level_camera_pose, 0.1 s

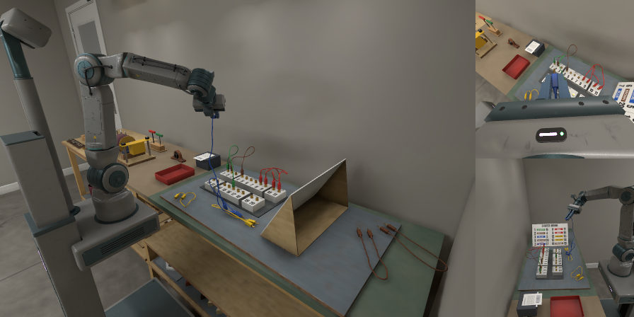R -99 200 999, 9 62 78, 99 0 -12, 12. Base. Camera 629, -1 36 93, 100 4 0
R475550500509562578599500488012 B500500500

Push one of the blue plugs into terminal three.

R474537502506562578600500492000
